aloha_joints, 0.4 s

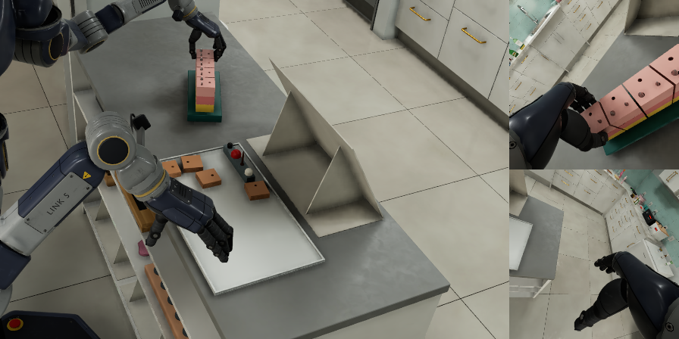R joints 71 90 -47 96 79 -98 20, 468 -362 361, 0 0 -100, 100 0 0, 96, tips 15 -12 123, 21 106 124, 4 106 125, -13 107 122, -28 104 102. L joints 76 70 -46 37 70 -73 -50, 448 690 107, -1 -1 -100, -100 -4 1, 50, tips 16 -14 124, 21 -79 125, 3 -79 125, -13 -78 122, -28 -75 110. Torso joints 612. Base. Camera 505 -1142 1151, 6 78 -63, 100 0 9
[1.324, 1.221, -0.803, 0.643, 1.229, -1.266, -0.877, 0.52, 0.016, -0.014, 0.124, 0.021, -0.079, 0.125, 0.003, -0.079, 0.125, -0.013, -0.078, 0.122, -0.028, -0.075, 0.110, 1.240, 1.569, -0.827, 1.681, 1.387, -1.714, 0.352, 1.00, 0.015, -0.012, 0.123, 0.021, 0.106, 0.124, 0.004, 0.106, 0.125, -0.013, 0.107, 0.122, -0.028, 0.104, 0.102, 0.612, 0.000, 0.000, 0.000]

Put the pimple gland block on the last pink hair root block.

[1.324, 1.227, -0.802, 0.646, 1.228, -1.273, -0.871, 0.68, 0.016, -0.006, 0.124, 0.021, -0.086, 0.125, 0.003, -0.087, 0.125, -0.013, -0.087, 0.122, -0.027, -0.087, 0.110, 1.240, 1.569, -0.826, 1.681, 1.387, -1.714, 0.352, 1.00, 0.015, -0.012, 0.123, 0.021, 0.106, 0.124, 0.004, 0.106, 0.125, -0.013, 0.107, 0.122, -0.028, 0.104, 0.102, 0.612, 0.000, 0.000, 0.000]
